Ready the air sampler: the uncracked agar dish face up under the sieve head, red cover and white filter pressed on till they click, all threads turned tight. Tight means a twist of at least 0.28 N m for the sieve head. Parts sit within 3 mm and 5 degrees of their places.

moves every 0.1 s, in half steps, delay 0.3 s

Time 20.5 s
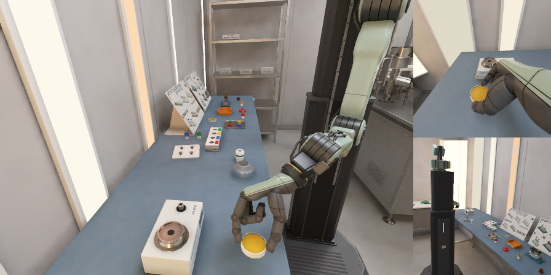C524 R524604335479578441406499533033t521521649i520591650m508554576r486552567e623577426

hold
hold
hold
hold
B500500500
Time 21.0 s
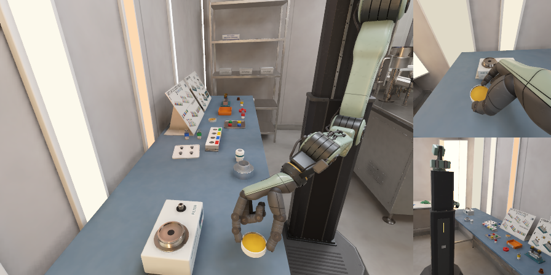C524 R524604335479577440406500533033t521521649i520591650m508554576r486552567e623578426

E489500
E464500
E430500
E399500
E379500
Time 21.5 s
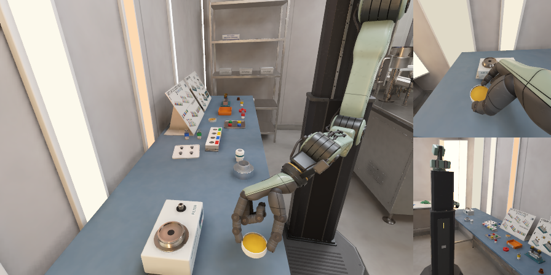C524 R524604335479577440406500533033t521521649i520591650m508554576r486552567e623578426

E374500
Rt500511498 E385500
E411500
E446500
hold
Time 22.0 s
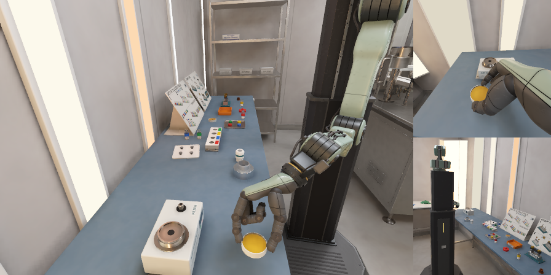C524 R524604335479577440406500533033t521521649i520591650m508554576r486552567e623578426

hold
hold
hold
hold
hold
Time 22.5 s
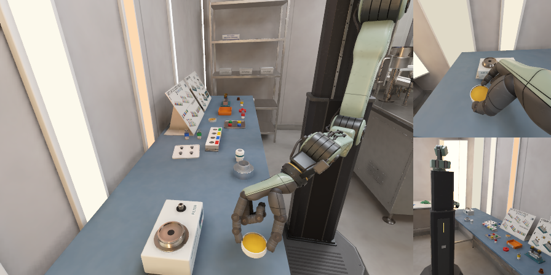C524 R524604335479577440406500533032t520521648i520591650m508554576r486552567e623578426

R482496509500504500500
R461494519500510500500
R443490528500514500500
R431488534500516500500
R423488540500518500500
R420486540500518500500
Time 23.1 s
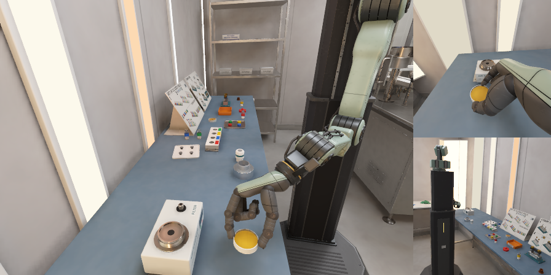C524 R516602339475577441408500539032t520521648i520591650m508554576r486552567e620577424

R420486540500520500500
R421486539502520501500
R430488535502518501500
R442492530500514500500
R462504518500510500500
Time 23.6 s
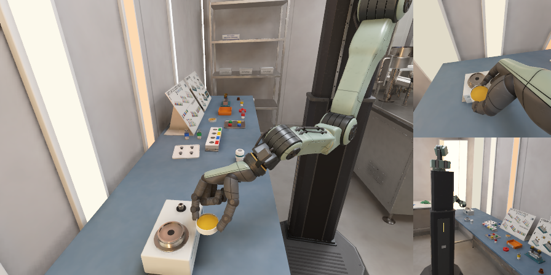C524 R494599350465577447416500555032t520521648i520591650m508554576r486552567e607572419

R482516509
hold
R502504501
hold
hold
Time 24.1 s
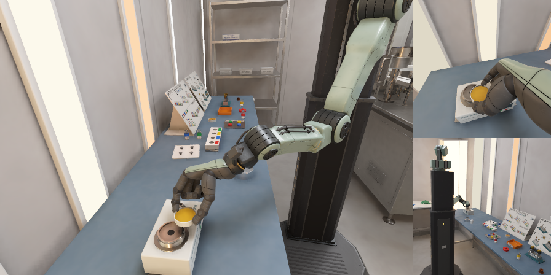C524 R484600354462577449420500561032t520521648i520591650m508554576r486552567e602569417

hold
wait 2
R483502489
R465506479
R459508477
R465510479
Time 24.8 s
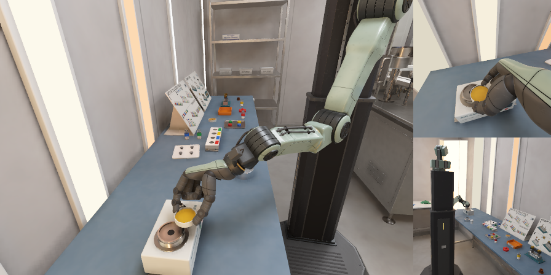C524 R483601353462577449421500561032t520521648i520591650m508554576r486552567e601569416

R477510487
R491512495
R498516499
R500516500
R500510500
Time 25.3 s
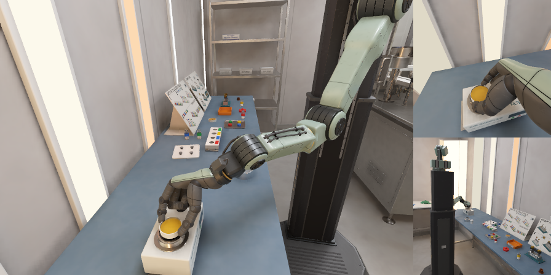C524 R475604349462577449420500561032t520521648i520591650m508554576r486552567e594564412

hold
Rt498509499i501488498
hold
Rt499507500i501491499
R500502500t500503500i501497500
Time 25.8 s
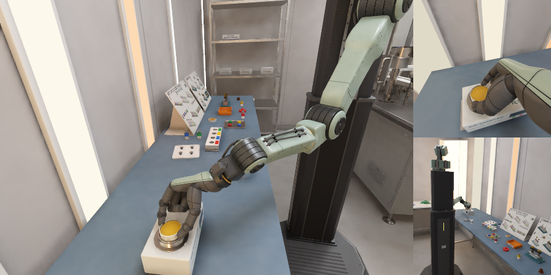C524 R475605349461577449420500561032t521521648i519591650m508554576r486552567e593564412

R501498498t501500500i500501500
Rt500500499i500501500
R500498500t500499500i500501500
Rt500499500i500501500
Rt500497500i500503500
Rt499494500i500507500m500499504r500498503
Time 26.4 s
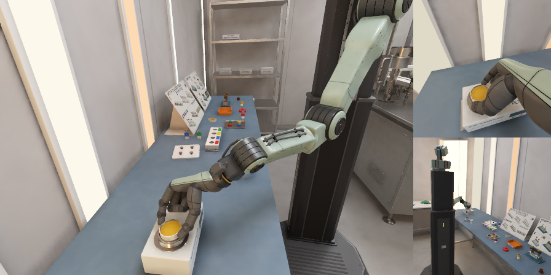C524 R475605349462577449420500561035t521520648i519593650m508554576r486552567e593564412

Ri500505500m500498508r500497507
Rm500498509r500497508
Rt499504500i500498499m500500510r500498509
R499500502i500496499
R496502502t499501500i500500499
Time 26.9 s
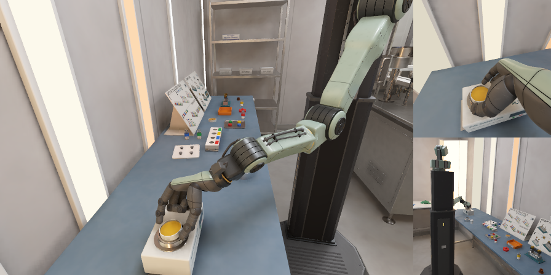C524 R475605349462577449420500561043t520513648i519599650m508552583r486549574e593564412

R495502503t500504500i500496500m500501500
R495500503t500501500i500498500m500500501
Rt500503500i500497500m500501500
Rt500504500i500497500m500500499r500500499
R503500500t500502500i500499500m500500499
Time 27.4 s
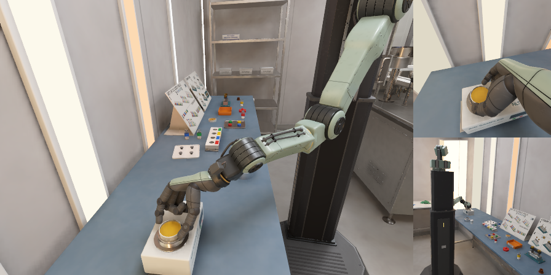C524 R474605349462577449420500561037t519517649i519594649m508553589r486548579e593563412

R504500498t500498500i500503500r500501500
R504498498t500495500i500506500m500500501r500500501
R503496500
hold
hold
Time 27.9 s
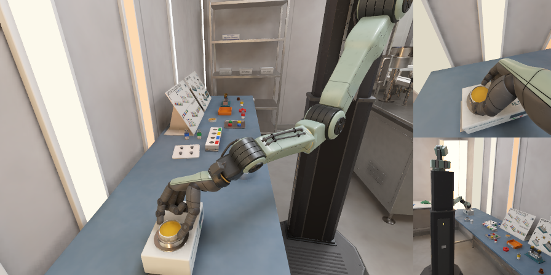C524 R474605349461577449421500561039t519516649i519596649m508553589r486549579e593563412

R506478508
R514458517504496498500t500503500i500498500
R531460538514484493500t500505500i500496501
R545474558522472489500t501508499i501492500m500500497r500501497
R553488567526464488500t500501500i500499500m500500501r500501500
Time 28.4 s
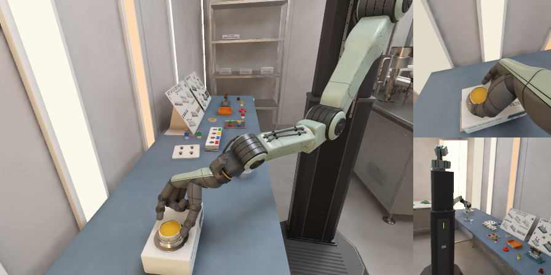C524 R476600351462578450420500560042t519514649i519598649m508553589r486548580e595565413

R557498570530460486500m500500501r500500501
R558504571531458487500
R561506571533458488500
R562506572534458490500t500499500
R564506570536458494500
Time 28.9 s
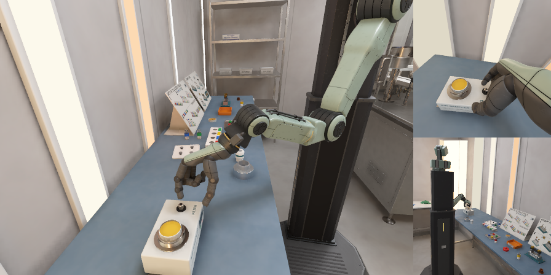C524 R491597370486592464405497530037t519518649i520595650m508553590r486548580e602571425

R564506571537458496500
R565506572535460498500
R567508573536458501500
R567508573537458505500
R568508571535458508500
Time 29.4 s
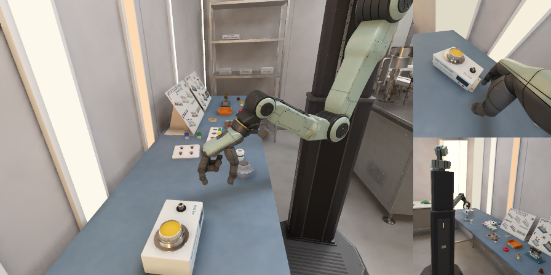C524 R509599391498600494401497490038t519517649i519595650m508553590r486548580e613576433

R570510573534460510500
R571510571534460512500
R570508573533460517500
R570510573530460517500
R568510571527462517500
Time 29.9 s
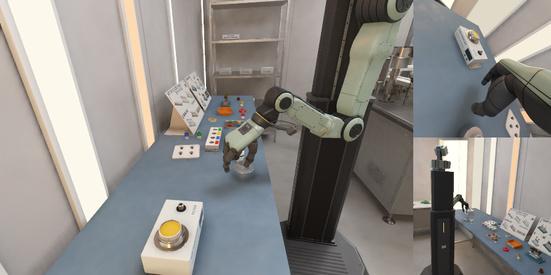C524 R527601413484596523413497451038t519517649i519595650m508553590r486548580e635580443

R556514567524466518500
R541522560521472515500
R520528542514482509500
R498528524507492504500
R491518511
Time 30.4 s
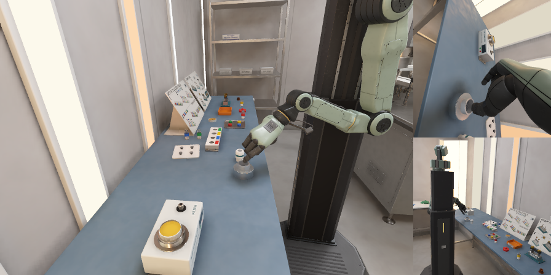C524 R542604433458584535435499424038t519517649i519595650m508553590r486548580e665577447

hold
R500502500
hold
hold
hold
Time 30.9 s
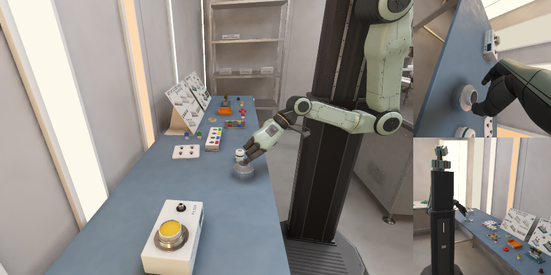C524 R542608436455582536438500422038t519517649i519595650m508553590r486548580e667577446

hold
R491512508
R482526516
R478534518
R479534516497500500500t500502500i500498500
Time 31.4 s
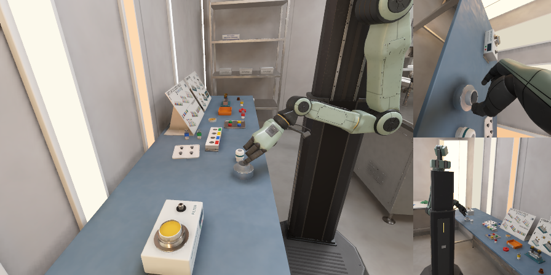C524 R541609437455582536437500422038t519517649i519595650m508553590r486548580e666577445

R484530513t500505500i500495500
R490520510t500509500i500492500
R495510506t500501500i500499500
R499504502t500504500i500496500m500500499r500500499
Rt500508499i501491499m500499496r500500496
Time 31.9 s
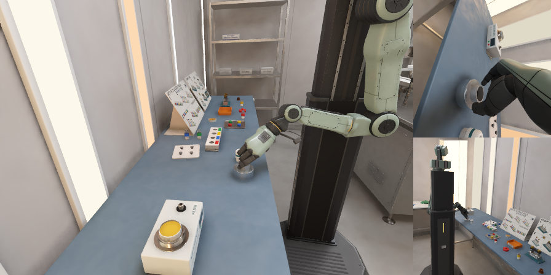C524 R536617441455582535438499422032t519521649i520591650m508553590r486548580e662578443

Rt501515498i502485498
Ri502486498m500500496r500500496
Rt501515497i502485497m500500496r500500497
Rm500500496r500500497
Rm500500496r500501497
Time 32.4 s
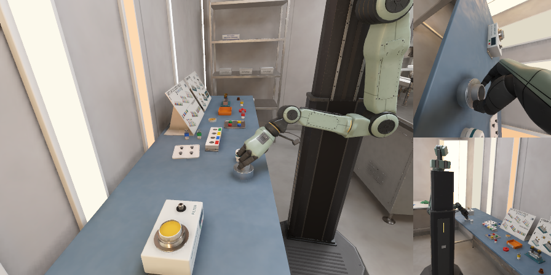C524 R535618441455582535438499422026t519525649i520588650m508552586r486548576e662578443

R500496500m500500496r500501497
R497476495500498500500
R490456487502494501500m500500496r500501497
R475452464503484500500
R460458439501474498500
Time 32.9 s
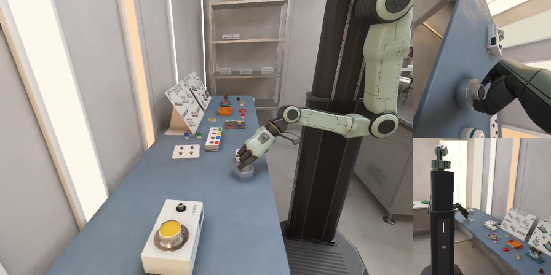C524 R535616440455582535438499422026t520525648i520587650m508552579r486549571e662578444

R449466424498468499500m500502499r500501498
R444474420498464499500
R445476419500462500500
R445476419500464500500
R445474419498464499500
